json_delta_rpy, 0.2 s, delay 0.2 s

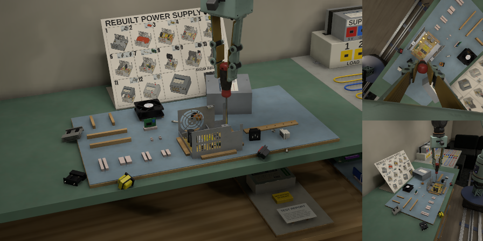R 781 505 216, -1 2 -100, 99 10 -1, 30. Base. Camera -223 1558 816, 67 -59 -46, -67 -74 -3

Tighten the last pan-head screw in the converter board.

{"arm": {"position": {"x": -0.7, "y": 0.5, "z": -0.6}, "rotation": {"roll": 0.2, "pitch": 0.1, "yaw": 17.3}, "grip": 0.12}}
